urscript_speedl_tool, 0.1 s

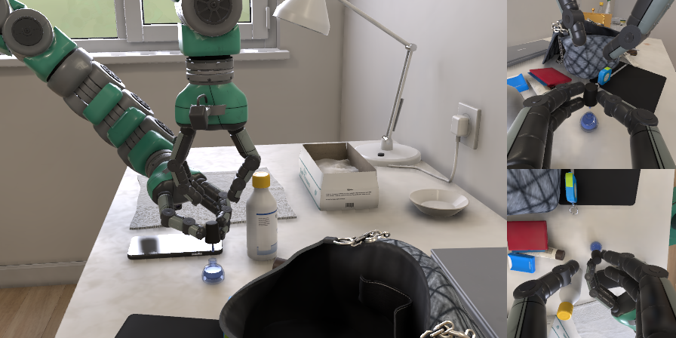R -55 244 672, 0 100 1, -100 0 8, 32, tips 0 -25 145, 12 24 146, -12 25 147. L -70 310 699, 49 29 -82, -86 -1 -52, 14, tips 0 15 146, 12 -16 146, -12 -16 147. Camera 390, 0 30 95, 100 2 0

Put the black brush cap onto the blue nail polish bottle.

speedl(in_tool([0.000, 0.000, 0.000, 0.00, 0.00, 0.00]), a=5) # right
rq_move(190) # right
set_thumb([0.000, 0.000, 0.000]) # right
set_index([0.000, 0.000, 0.000]) # right
set_middle([0.000, 0.000, 0.000]) # right
speedl(in_tool([-0.004, 0.001, 0.002, 0.00, 0.00, 0.00]), a=5) # left
rq_move(255) # left
set_thumb([0.000, 0.000, 0.000]) # left
set_index([0.000, 0.000, 0.000]) # left
set_middle([0.000, 0.000, 0.000]) # left
